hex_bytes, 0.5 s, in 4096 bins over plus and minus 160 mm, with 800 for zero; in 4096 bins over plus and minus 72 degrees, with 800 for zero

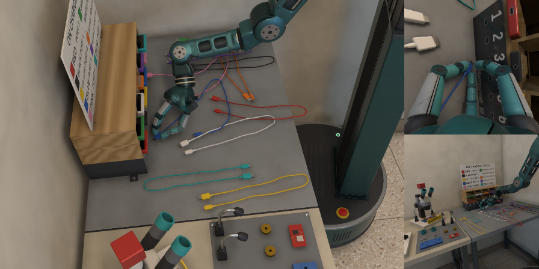R -193 1037 843, -58 54 -60, -81 -42 41, 17, tips 0 -15 152, 14 8 153, -17 10 154. Base. Camera 1058, -5 78 62, 100 6 0

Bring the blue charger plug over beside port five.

7867326DA8A8629857E428007EE815800800800800800800800800800
